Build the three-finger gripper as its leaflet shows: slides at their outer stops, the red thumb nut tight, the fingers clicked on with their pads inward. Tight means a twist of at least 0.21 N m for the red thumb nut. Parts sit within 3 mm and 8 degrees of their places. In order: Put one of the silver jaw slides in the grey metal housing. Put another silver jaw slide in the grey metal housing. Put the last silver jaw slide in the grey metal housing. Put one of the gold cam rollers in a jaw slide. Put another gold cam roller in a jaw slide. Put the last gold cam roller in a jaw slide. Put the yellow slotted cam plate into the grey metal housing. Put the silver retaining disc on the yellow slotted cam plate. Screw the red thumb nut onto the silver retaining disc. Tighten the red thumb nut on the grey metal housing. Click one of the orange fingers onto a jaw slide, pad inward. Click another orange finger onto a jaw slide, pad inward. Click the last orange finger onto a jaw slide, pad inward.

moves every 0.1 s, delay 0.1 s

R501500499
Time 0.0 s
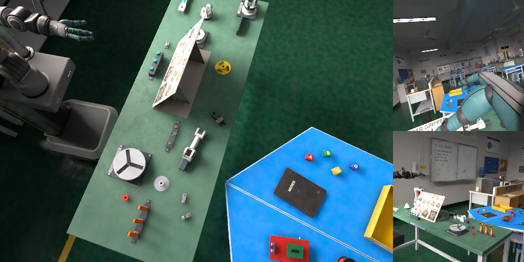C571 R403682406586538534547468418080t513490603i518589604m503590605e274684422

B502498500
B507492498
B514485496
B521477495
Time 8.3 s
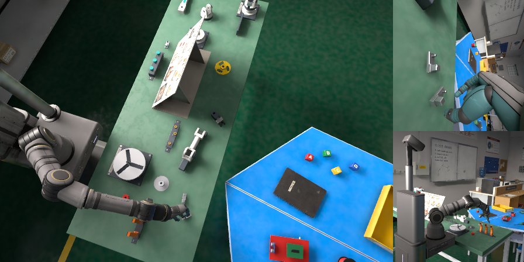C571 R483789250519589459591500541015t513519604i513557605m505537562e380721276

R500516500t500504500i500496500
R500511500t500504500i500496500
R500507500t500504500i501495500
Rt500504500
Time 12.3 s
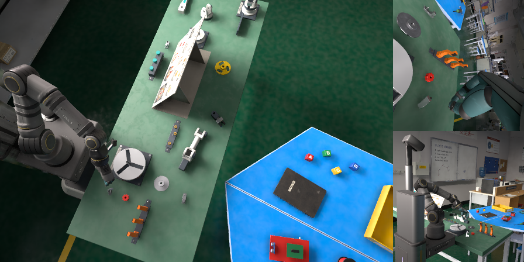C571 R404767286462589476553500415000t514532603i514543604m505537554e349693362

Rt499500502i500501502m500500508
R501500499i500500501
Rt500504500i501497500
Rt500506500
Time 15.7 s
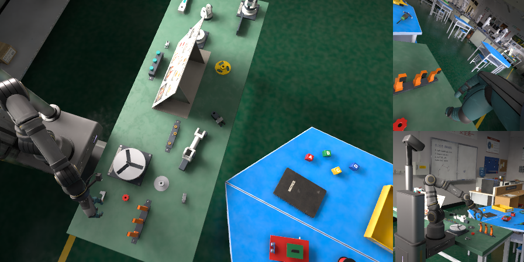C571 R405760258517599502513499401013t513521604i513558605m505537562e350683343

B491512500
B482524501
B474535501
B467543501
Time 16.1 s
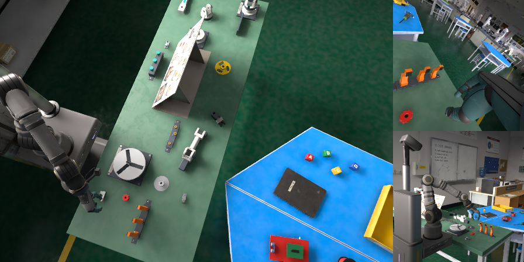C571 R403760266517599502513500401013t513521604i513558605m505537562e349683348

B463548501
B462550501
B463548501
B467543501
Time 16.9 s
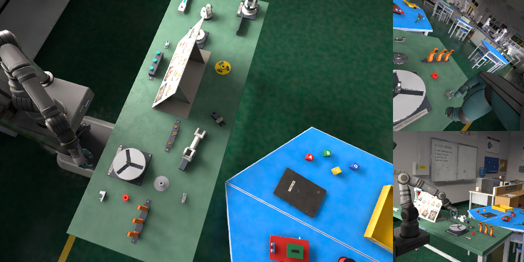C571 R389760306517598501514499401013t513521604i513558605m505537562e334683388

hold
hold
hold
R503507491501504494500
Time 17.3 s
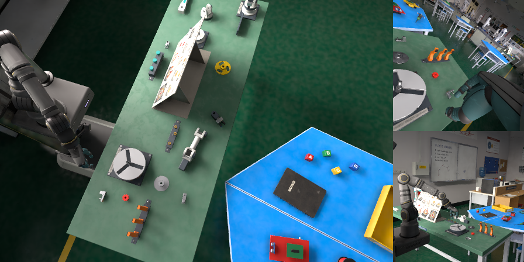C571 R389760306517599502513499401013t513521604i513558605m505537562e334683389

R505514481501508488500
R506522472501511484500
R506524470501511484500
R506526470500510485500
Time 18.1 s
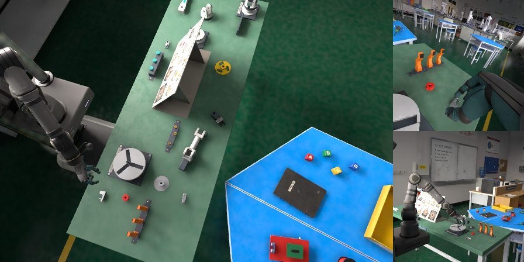C571 R393774290545589496493499400013t513521604i513558605m505537562e342681370

R496540472498511484500
R491543476498512482500
R487541482497512482500
R485533489497511483500
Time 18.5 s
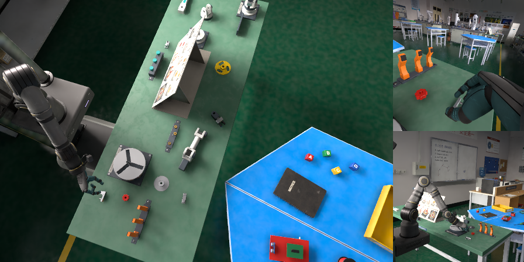C571 R392786280560579487480499402013t513521604i513558605m505537562e354687359

R486524494497509487500
R491514497498505492500
hold
hold
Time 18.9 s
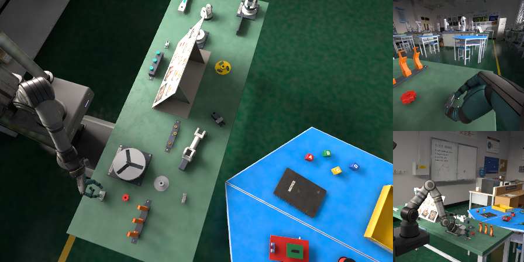C571 R388794278569569478471499404013t513521604i513558605m505537562e363695351

hold
R500501500
R501508500501501501500t500504500i500495500
R502515499501501502500
R502516499t500504500i500495500
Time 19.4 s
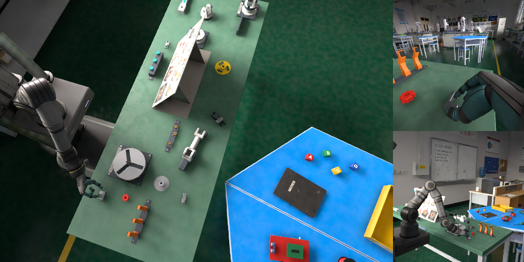C571 R388795278569569478470499405013t513521604i513557605m505537562e364696351

R501512499t500503500i501495500
R499507500t500503500i501495500
Rt500503500i501495500
R500501500t500503500i501495500
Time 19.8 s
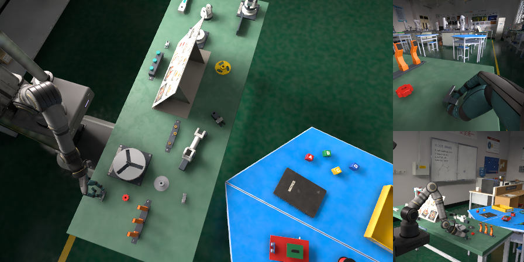C571 R388799277568570478470499405005t513526604i513551605m505537562e367700349

Rt500499500i500499500
Rt500504499i500495498m500500499
Rt500506498i500494497m500500497
R501497500i501494498
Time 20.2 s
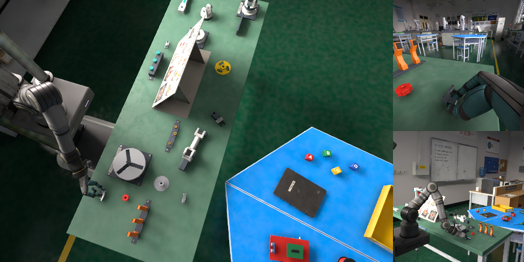C571 R388800277568570478470500405004t513526604i514548606m505537562e368700349

R501493499501500501500t501507498i501494498m500500497
R501485499503498507500m500500497
R501477499504495514500
R504468501505493520500m500500497
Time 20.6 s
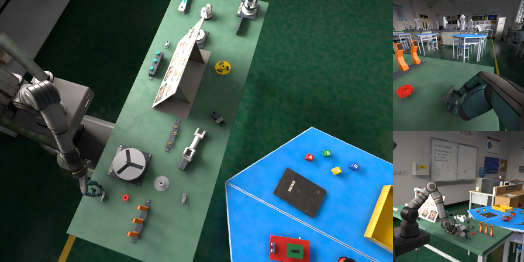C571 R388798277566572479470500405002t513527604i513548605m506537558e366698350

R507463506505493522500
R512463513505493522500
R516467521505493522500m500500498
R520472526505493522500
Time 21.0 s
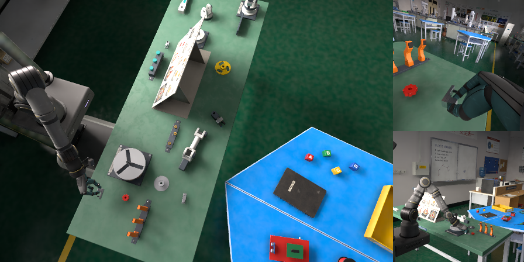C571 R389787279548587488478499402002t513527604i513548605m506537556e356688360

R523476530504493522500
R525480532503493522500e505505536
R526483533502493522500e506507530
R525486533502493523500e507508524
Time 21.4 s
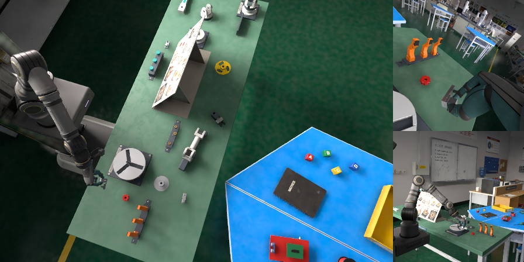C571 R396778290525597497487500401002t513527604i513548605m506537554e357688375

R525488534502493523500
R526490535502493523500
R526492535501493522500
R526494535500492522500
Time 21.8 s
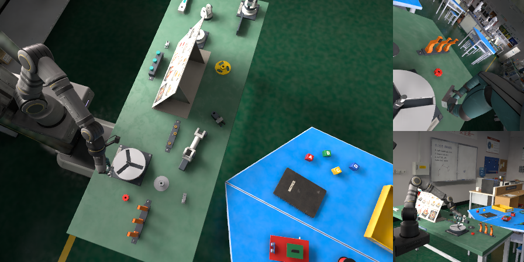C571 R404774302498600500495500400002t513527604i513548605m506537554e360691382

R526497536500492522500
R526501536500493523500
R525506535499493523500
R522514529499493522500
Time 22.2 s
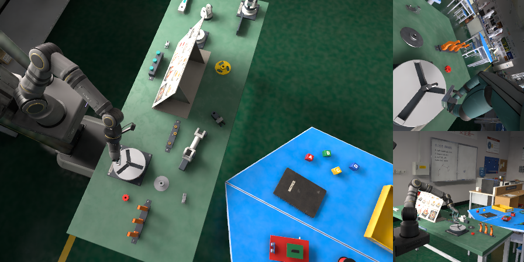C571 R412772314471596498505500400002t513527604i513548605m506537554e365697387

R517522522498493522500
R511526513498493522500
R506526506497493522500
R503521502497494519500
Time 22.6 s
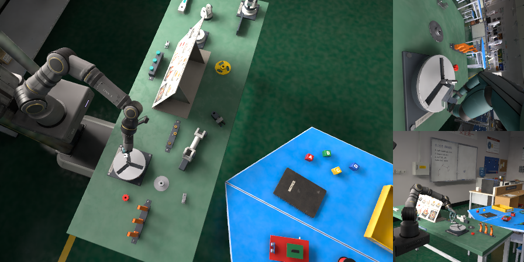C571 R418778323447584492513500401002t513527604i513548605m506537554e374708389

R502516501498495515500
R501509500499496509500
hold
R499501499500499501500
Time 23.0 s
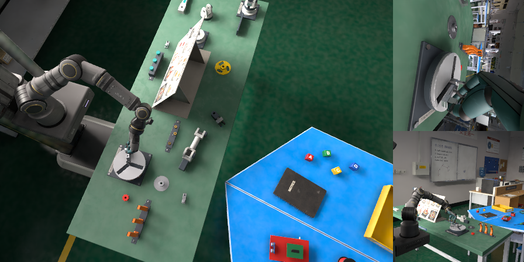C571 R418784324432572486520500402002t513527604i513548605m506537554e380717389

hold
hold
R500499499
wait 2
R499498499
hold
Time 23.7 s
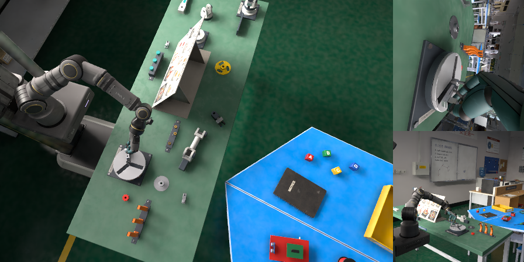C571 R418784323431571486521500402002t513527604i513548605m506537554e380717389

hold
hold
R501503498499499504500
R502506497498498507500
R502507497
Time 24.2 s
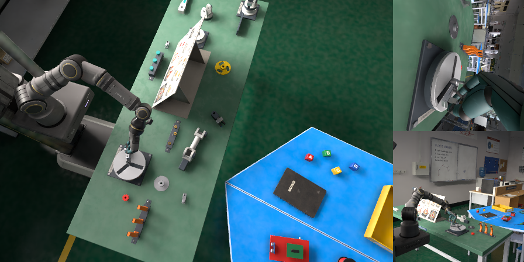C571 R418784323431570485521500402002t513527604i513548605m506537554e380717389

R501506498499499503500
R500506500
R499507500
R499506500
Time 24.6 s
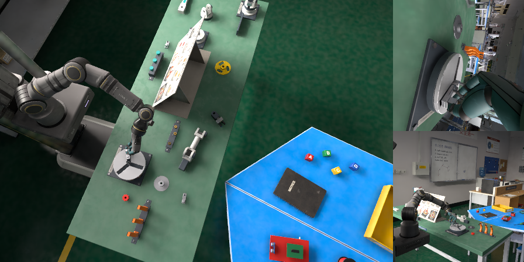C571 R419786323427566483522500403002t513527604i513548605m506537554e381721388

R499505499
R500503500
R500501501
R500500501
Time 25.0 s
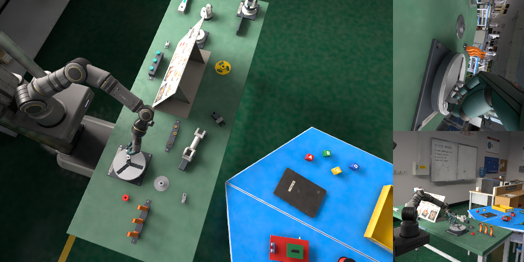C571 R418788323427566483522500403002t513527604i513548605m506537554e382722388

hold
hold
hold
hold
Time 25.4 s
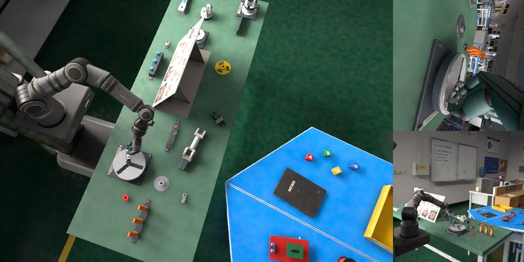C571 R418788323427566483522500403002t513527604i513548605m506537554e382722389

hold
R499500500
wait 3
R500501499t500503499i501497499
R500502499t500499500i500499500
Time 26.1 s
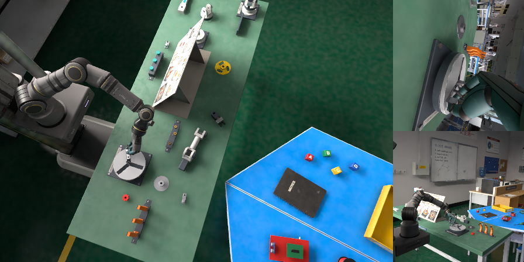C571 R418788323427566483522500403002t513528604i513548605m506537554e382722389

Ri500501500
R499501500t500498500i499502500
R499498500t501498500i500502500
R499495500t501497500i500503500
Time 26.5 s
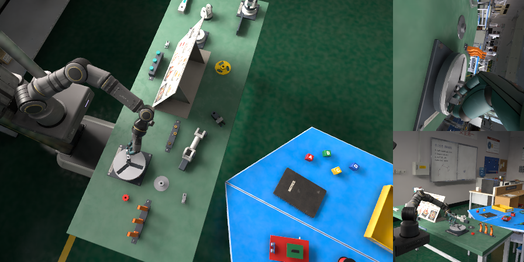C571 R418789323427566483522500403004t513526604i513550605m506537554e382722389

R500490499t500495500i500508499m500499502
R501486498500500499500i500507500m500499504
R505482493500502493500
R509479487501504486500m500500505
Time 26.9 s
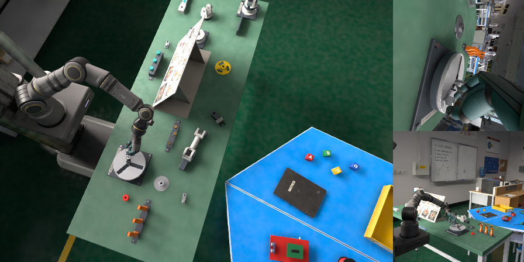C571 R418786323427567483522499403011t513522604i513556605m506536556e381720389

R516475479502506481500t500499501m500500505
R521472472501506479500
R527474467501506479500
R530478464500506478500
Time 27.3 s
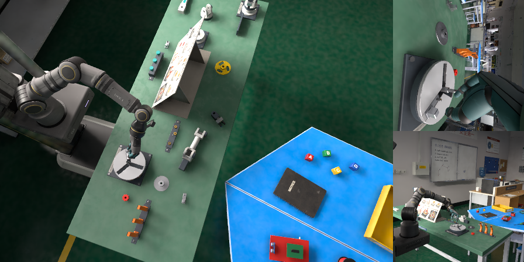C571 R424779318440579488516497401014t513520604i513558605m506536562e380715385

R532487462500506478500
R533495460499506478500
R533504461499505479500
R532511463498505478500
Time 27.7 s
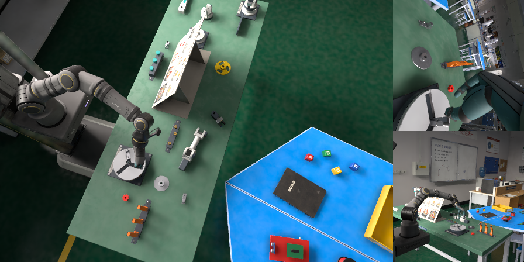C571 R435773305462592491507494400014t513520605i513558605m506536562e382716375

R527517468498505478500
R522519473498505478500
R516517480498504480500
R511514486497503484500
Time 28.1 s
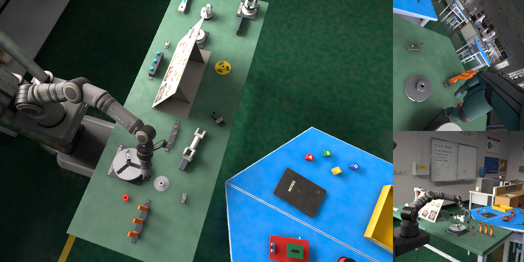C571 R446778293486599491499491400014t513520605i513558605m506536562e385721366

R506509492498502489500
hold
hold
hold
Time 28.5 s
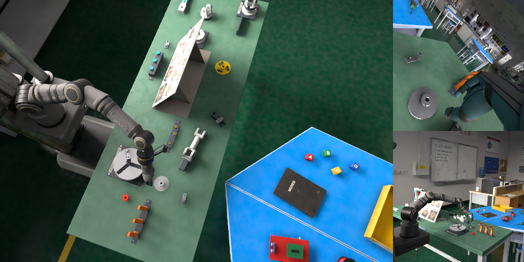C571 R449782289501599489494489401014t513520605i513558605m506536562e385722366

hold
B504500500
B517499499
B533499499
B544498499
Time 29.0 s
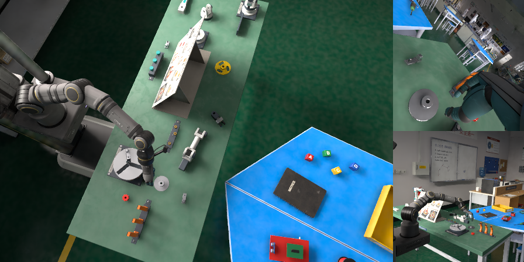C571 R451781289501599489494489401014t513520605i513558605m506536562e387722365

B545498499
B538498499
B523499499
hold
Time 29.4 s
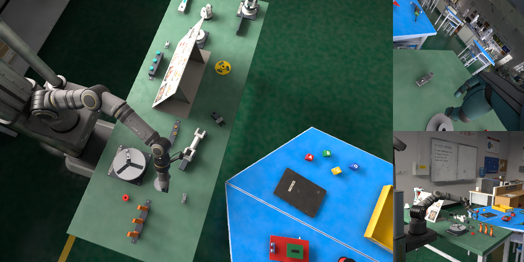C571 R468782282501599489494489401014t513520605i513558605m506536562e403722359

hold
hold
hold
hold
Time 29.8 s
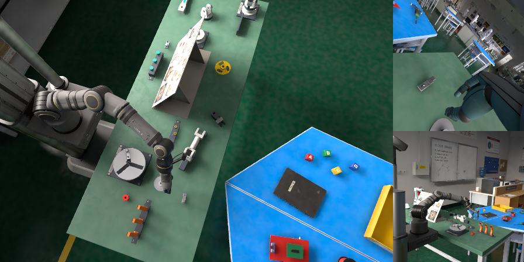C571 R469782281501599489494489401014t513520605i513558605m506536562e405722358

hold
R501500498500500499500
R508504490498501492500
R516509481497503485500
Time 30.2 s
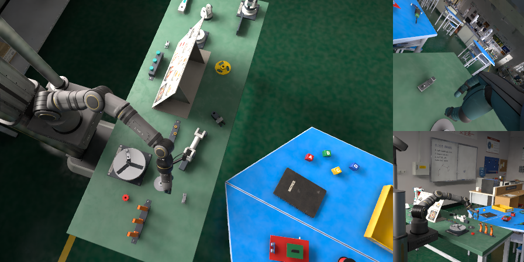C571 R470782281502599489494489401014t513520605i513558605m506536562e405722358

R524514472495504480500
R528517467495504478500
R526518470495503480500
R520517477496502483500
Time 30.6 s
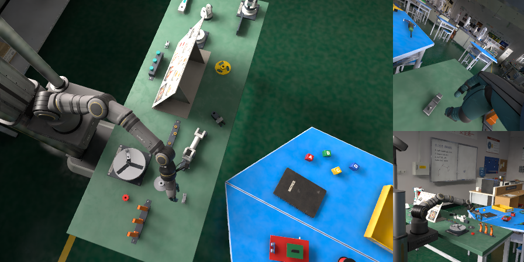C571 R478787271523596483486486402014t513520605i513558605m506536562e407728353

R512511487497501489500
hold
hold
hold
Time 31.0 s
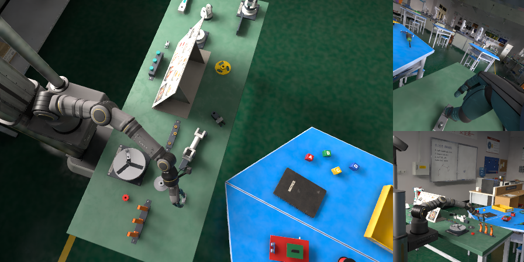C571 R483790267534592480483485403014t513520605i513558605m506536562e408735348

hold
R500508499t500506500i500495500
R500516499
R500519499t500506500i500494500
R500513500t500506500i500494500
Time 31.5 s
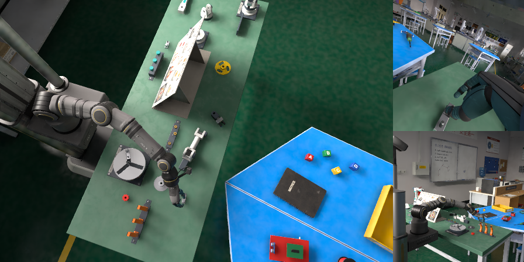C571 R483793267534592479483484403009t513524605i513555606m506536562e408737348

R499507500t500505500i500494500
Rt500506500i501494500
Rt500502499i500497499
Rt500506498i501493498m500500499
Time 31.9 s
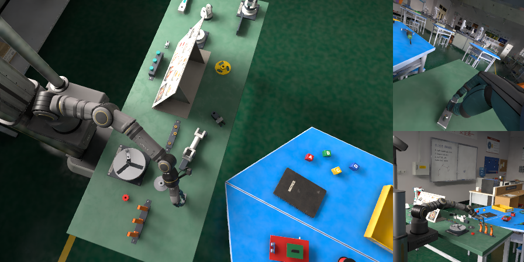C571 R483796267534592479483484403002t513528605i513550606m506536562e408739348

Rt500507497i501492497m500500497
Rt500509497i501491497
R500497500m500500497
R499494500500499500500t500508498m500500497
R495489503500493500500
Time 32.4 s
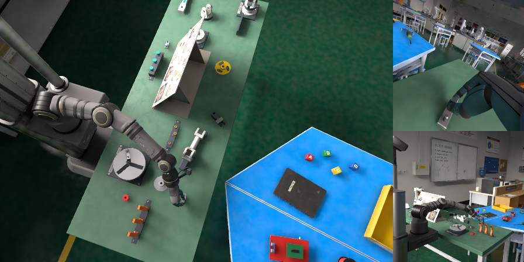C571 R483796267534592479483485403001t513529605i513549606m506536559e408739348

R488485507500486500500
R481482512500480500500m500500497
R475482516500478500500
R472484520500478500500
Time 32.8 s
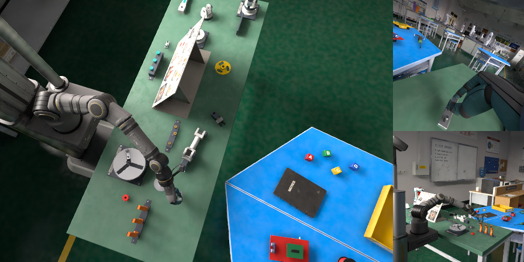C571 R479791269537592485500484401001t513529605i513549606m506536556e407728353

R470486522500478500500
R468488523501478500500
R468489522501478501500
R468489522501478501500
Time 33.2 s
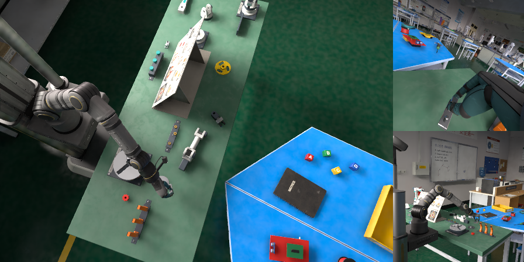C571 R468786277540591495525484405001t512529605i513549606m506536555e398708353

R469490522501478500500
R468490522501477500500
R468491522501477500500
R468491522500477500500
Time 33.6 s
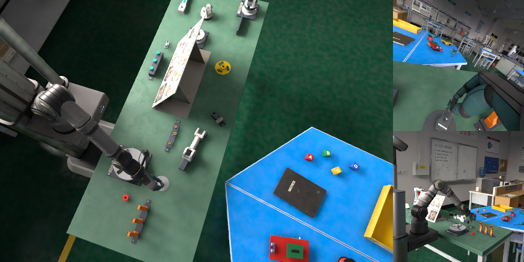C571 R457783286540592506550484415001t512529605i513549606m506536555e382694343

R468492523500478500500e455485480
R468494522501478500500e460489485
R469497522501478501500
R470500520501478501500
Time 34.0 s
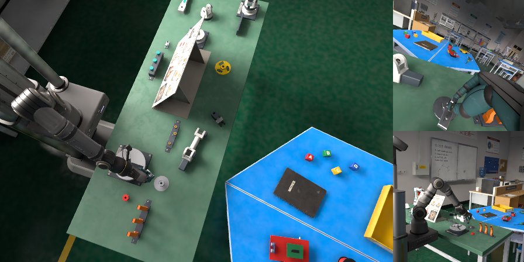C571 R446780295537592516571483431001t512529605i513549606m506536555e366688336

R472503518501478501500
R476506515502478501500
R481509511502478501500
R486510507501481501500
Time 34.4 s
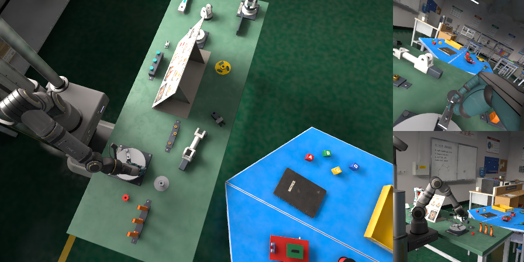C571 R437781302531592525587484453001t512529605i513549606m506536555e359686334

R490509503501484500500
R495506502501490500500
hold
hold
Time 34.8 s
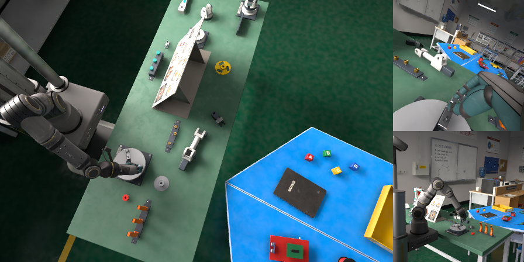C571 R434784304526592531594484469001t512529605i513549606m506536555e359688331

hold
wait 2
Rt502509498m500501499
R501499499
hold
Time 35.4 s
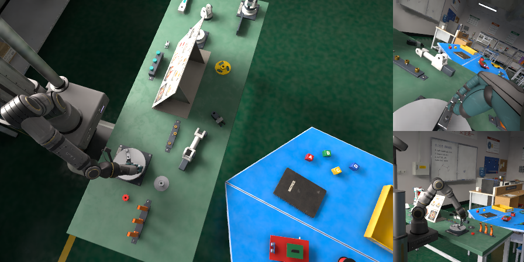C571 R434784304526591531594484469001t513529605i513549606m506537554e359688330

R501500499
hold
hold
hold
R500501500500500505500
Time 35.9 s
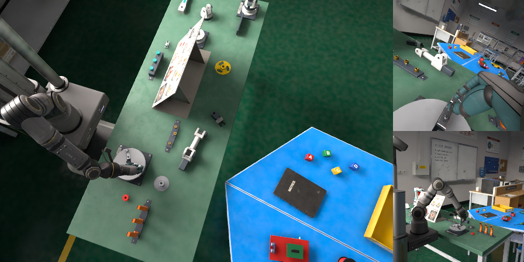C571 R434784304526591531594484469001t513529605i513549606m506537554e359688330

R501502500501500509500
R501503500
R501504500
R500505499500501501500
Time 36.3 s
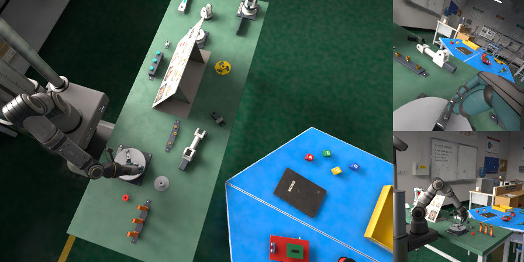C571 R434785304518593532595492469001t513529605i513549606m506537554e360688331

R500506499
R500506500
R500505500
R501503500
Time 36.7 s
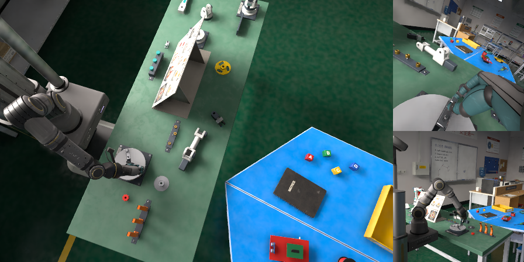C571 R434787304518593532595492468001t513529605i513549606m506537554e361689330

R502502499
hold
hold
hold
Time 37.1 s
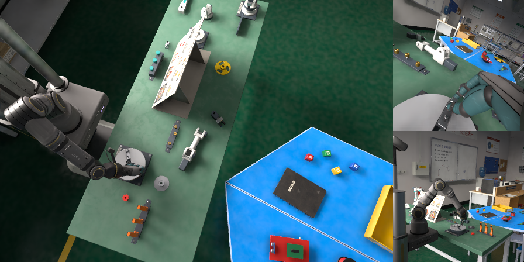C571 R434788303518593532595492468001t513529605i513549606m506537554e361689329

Rt500504499i500496499
R500501500t499500500i500500501
Rt500499500i500501500
Rt500499500i500502500
R501498499t500498500i500502499
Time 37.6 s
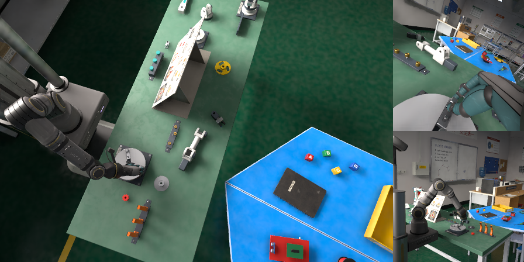C571 R434788304518593532595492468003t513528605i513550606m506537554e361689329

R501495499t500497500i499503500
R501491500t500492499i499508499m500500502
R500487502500499500500t500494499i500507500m500500504
R502485513499494500500
